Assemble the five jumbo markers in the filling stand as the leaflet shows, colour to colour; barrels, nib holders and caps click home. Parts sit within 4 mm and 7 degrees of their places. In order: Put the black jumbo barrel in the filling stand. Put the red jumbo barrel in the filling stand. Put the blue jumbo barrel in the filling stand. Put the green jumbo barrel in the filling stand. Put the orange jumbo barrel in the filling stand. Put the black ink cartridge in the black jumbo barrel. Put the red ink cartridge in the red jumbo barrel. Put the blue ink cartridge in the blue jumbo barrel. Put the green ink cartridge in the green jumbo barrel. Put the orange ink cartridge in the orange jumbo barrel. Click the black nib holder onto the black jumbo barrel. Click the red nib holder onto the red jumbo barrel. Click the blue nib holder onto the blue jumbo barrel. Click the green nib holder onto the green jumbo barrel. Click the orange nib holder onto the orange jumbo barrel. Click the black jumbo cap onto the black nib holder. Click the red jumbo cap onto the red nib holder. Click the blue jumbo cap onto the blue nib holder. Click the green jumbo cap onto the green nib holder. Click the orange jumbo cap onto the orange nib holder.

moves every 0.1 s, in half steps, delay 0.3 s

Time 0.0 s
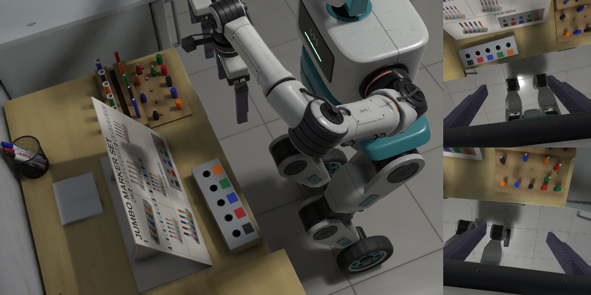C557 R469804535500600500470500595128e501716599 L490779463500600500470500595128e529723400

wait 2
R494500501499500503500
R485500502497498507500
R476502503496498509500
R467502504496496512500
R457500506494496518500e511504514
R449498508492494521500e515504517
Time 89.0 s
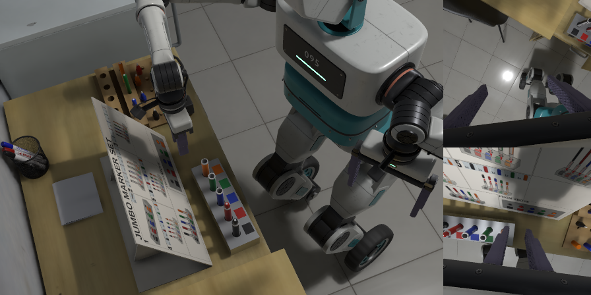C557 R453816456499600499462501592034e442752531 L566779394499600500416499554128e631747378

R438506578
R438506578501502502500
R437506581500504500500
R441506576
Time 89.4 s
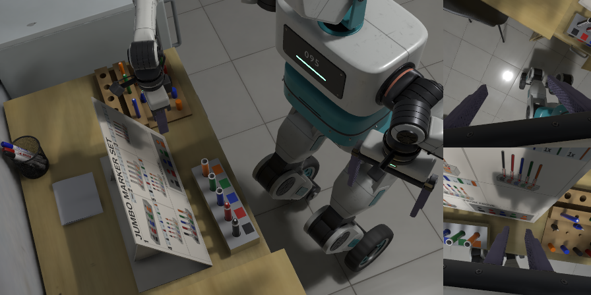C557 R440817474500600499463501593034e442754550 L566779394499600500416499554128e631747378

R446508569
R458510554
R474510535
R486508516
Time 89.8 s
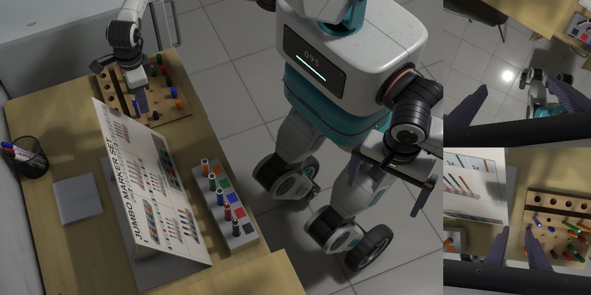C557 R426818492501600499465501594034e446757565 L566779394499600500416500554128e631747378

R494504506
hold
hold
hold
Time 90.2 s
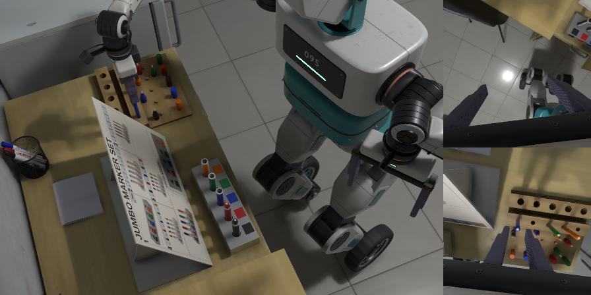C557 R420820500500600499465501594034e448759570 L566779394500600500416500554128e631747378

hold
hold
R501498497
hold
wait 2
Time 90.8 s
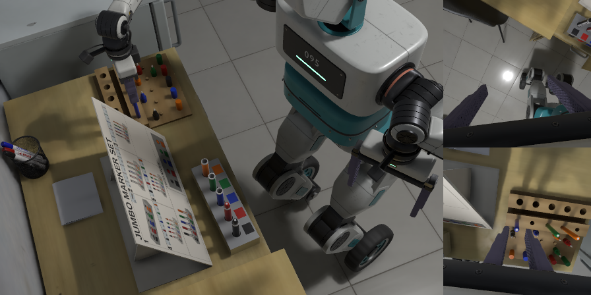C557 R420820500500600499465501594034e448759570 L566779394500600500416500554128e631747378

R500508500
R500518500e500498500
R500526500503500501500
R500530500
R500528500
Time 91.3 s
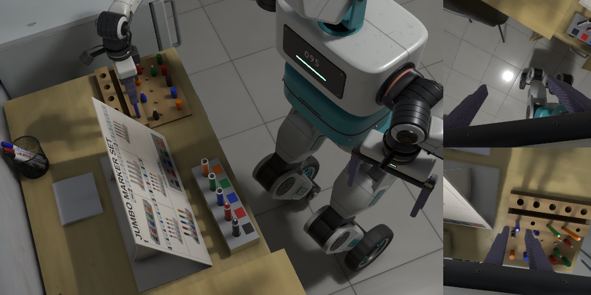C557 R420821500500600499465501594034e448759570 L566779394500600500416500554128e631747378

R500518500
R500508500
hold
hold
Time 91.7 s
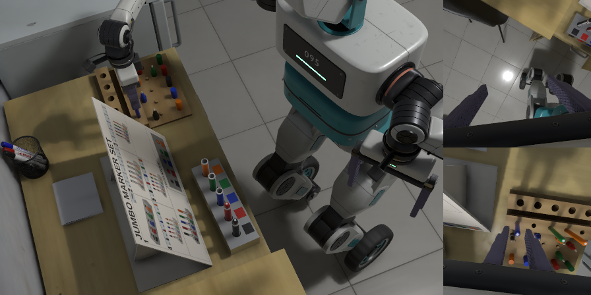C557 R420828500500600501465499594034e448760570 L566779394500600500416500554128e631747378

R500500500500500500475
hold
hold
hold
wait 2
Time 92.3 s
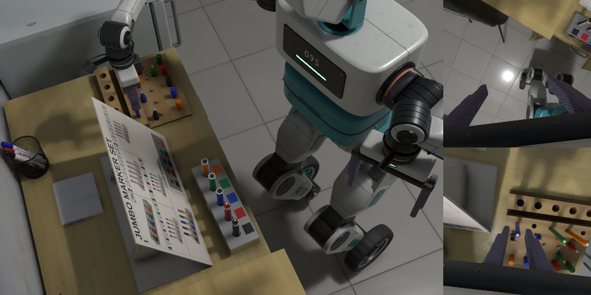C557 R420828500500600501465499594015e448760570 L566779394500600500416500554128e631747378

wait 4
R499500503
hold
hold
hold
R500488500
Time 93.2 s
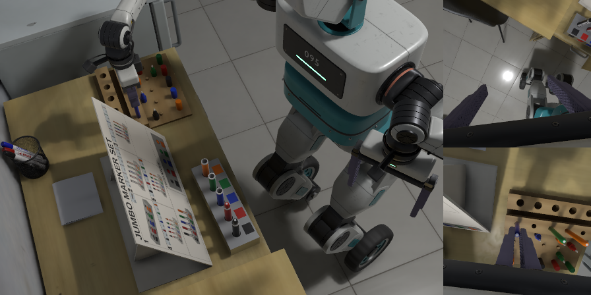C557 R419828500500600501465499594011e448760570 L566779394500600500416500554128e631746378

R500474500
R500450500
R503430501
R516422495
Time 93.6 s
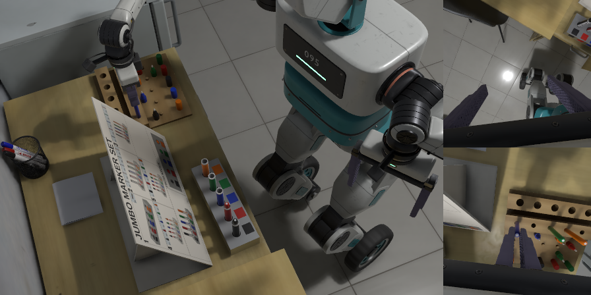C557 R419826500500600500465499594011e448760570 L566779394500600500416500554128e631746378

R531430486
R546454460e492476472
R558478434e486476455
R562488422500498500500
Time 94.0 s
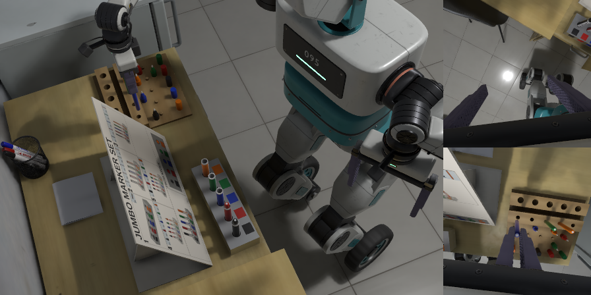C557 R422811500500600500465500594011e448757569 L566779394500600500416500554128e631746378

R564488421
R564488421499498498500
R561488420499498498500
R561488420499498498500e496478420
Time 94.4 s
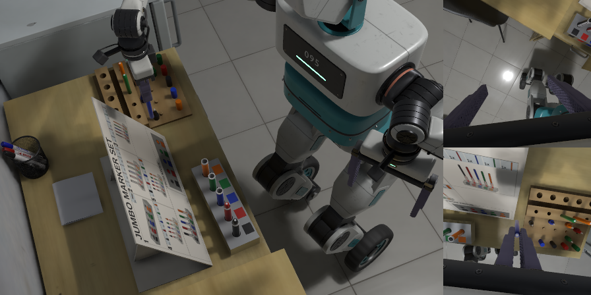C557 R434805485499600501464499593011e445752560 L566779394500600500416500554128e631746378

R561488420e501476422
R562488422500498500500e505482420
R562488422e510482417
R561488420497498499500e515482418
